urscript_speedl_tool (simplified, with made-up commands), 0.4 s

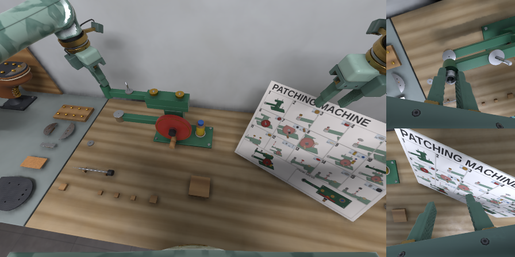R 336 279 299, -1 98 20, 100 1 0, 49. L -306 345 472, 7 99 8, 79 -1 -62, 17. Base. Head 0 52. Camera 602, 0 79 61, 100 0 0

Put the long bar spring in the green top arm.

right: speedl(in_tool([0.000, 0.000, 0.000, 0.00, 0.00, 0.00]), a=5)
right: rq_move(142)
left: speedl(in_tool([-0.001, 0.000, 0.002, 0.00, 0.00, 0.00]), a=5)
left: rq_move(193)
set_base([0.000, 0.000, 0.000])
set_head([0.00, 0.00])
